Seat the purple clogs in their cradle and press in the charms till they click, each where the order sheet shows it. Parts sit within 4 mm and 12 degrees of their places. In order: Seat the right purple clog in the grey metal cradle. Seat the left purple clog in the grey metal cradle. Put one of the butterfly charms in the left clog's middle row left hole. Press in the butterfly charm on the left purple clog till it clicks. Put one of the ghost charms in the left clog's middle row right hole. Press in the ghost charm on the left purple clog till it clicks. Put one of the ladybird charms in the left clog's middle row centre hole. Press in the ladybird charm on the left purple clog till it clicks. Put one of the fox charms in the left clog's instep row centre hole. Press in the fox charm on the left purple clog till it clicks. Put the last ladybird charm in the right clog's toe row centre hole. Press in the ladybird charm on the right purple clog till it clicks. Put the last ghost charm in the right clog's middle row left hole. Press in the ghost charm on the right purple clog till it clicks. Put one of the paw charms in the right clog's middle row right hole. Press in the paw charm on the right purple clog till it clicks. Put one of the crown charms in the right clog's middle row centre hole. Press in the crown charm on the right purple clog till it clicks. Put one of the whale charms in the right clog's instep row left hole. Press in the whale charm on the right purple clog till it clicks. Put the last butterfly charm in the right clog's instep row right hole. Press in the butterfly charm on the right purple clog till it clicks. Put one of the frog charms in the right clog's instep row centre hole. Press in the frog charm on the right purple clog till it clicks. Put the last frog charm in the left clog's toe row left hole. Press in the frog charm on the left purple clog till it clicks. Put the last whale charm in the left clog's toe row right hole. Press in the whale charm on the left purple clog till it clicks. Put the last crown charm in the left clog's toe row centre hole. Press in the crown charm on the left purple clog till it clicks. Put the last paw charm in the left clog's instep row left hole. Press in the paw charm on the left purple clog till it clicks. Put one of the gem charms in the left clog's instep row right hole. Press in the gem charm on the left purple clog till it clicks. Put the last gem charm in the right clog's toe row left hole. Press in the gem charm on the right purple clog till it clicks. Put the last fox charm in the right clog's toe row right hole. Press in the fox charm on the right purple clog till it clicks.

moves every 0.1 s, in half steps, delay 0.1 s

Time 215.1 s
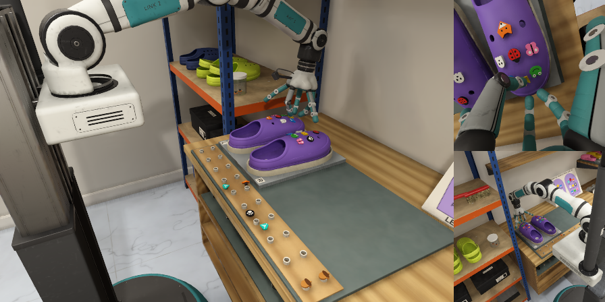C529 R557606509480597490576522562030t500476648i612464629m513518647r487518647l387463629e490501467

R487410467493548491500t500504498
R478426443491556491500t500508497
R469456427491562491500
R464488416493566489500
R462508414493570487500
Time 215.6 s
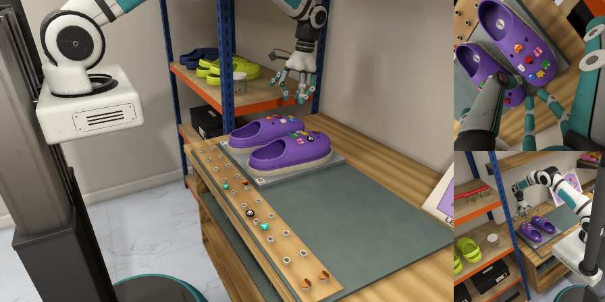C529 R552589498483598492596518521030t500476647i612464629m513518647r487519647l387463629e484479460

R462512416493572487500
R464514418495572487500
R464514420497574488500
R464514422497576488500
R464514422497576488500
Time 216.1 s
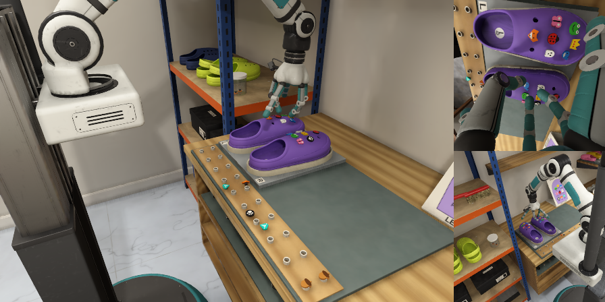C529 R543592476491600497589506454030t500477647i612464629m513518647r487519647l387463629e477463448

R464514422499576490500
R466514422501578492500
R465514424501578494500
R465514424500578496500
R465514424500578498500
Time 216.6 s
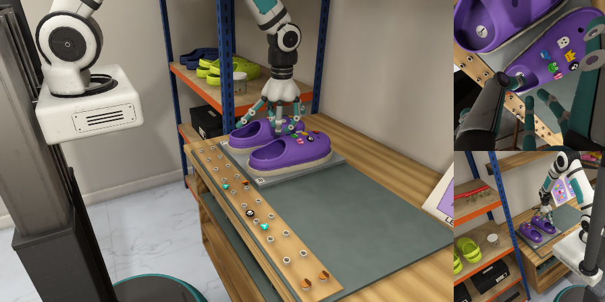C529 R534597456499600500536500407030t500477647i612464629m513518647r487519647l387463629e472455438

R466514422500578498500
R466514422500576500500
R464514420500574500500
R464514420498574500500
R462514418498574500500
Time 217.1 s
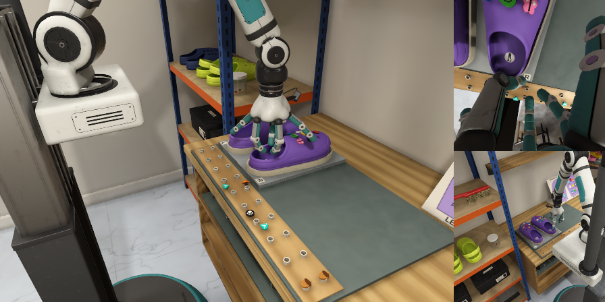C529 R525601435500600501464501407030t500477647i612464629m513518647r487519647l387463629e469452428

R462516416500570500500
R460518416500568500500
R460524414498564502500
R460532416498560502500
R467550428500552500500
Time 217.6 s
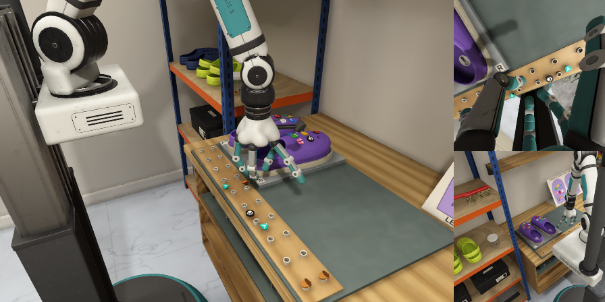C529 R515606412500600500414500448030t500477647i612464629m513518647r487519647l387463629e469452417

R475562447500540500500
R487556471498522500500
R495538491
R498518500
R498504502
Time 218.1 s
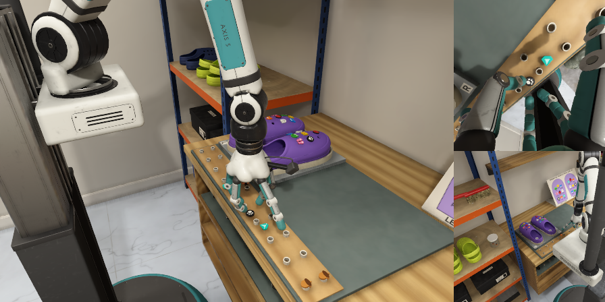C529 R509620400500600500403500477030t500477647i612464629m513518647r487519647l387463629e477461408

hold
hold
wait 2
R498500500
hold
hold
